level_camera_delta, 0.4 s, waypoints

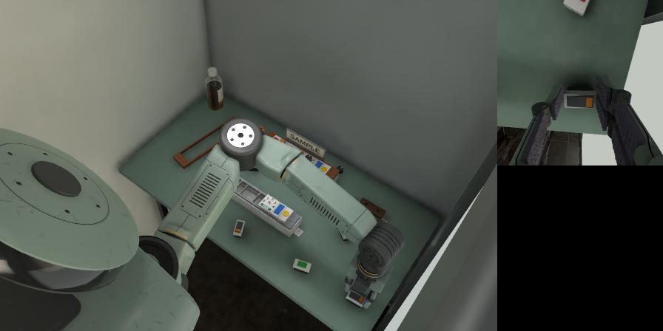R 253 1090 435, 0 100 0, 84 0 -54, 42. Base. Camera 1130, -1 80 60, 100 1 0

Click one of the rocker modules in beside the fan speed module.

R495461506500496500489 B500500500
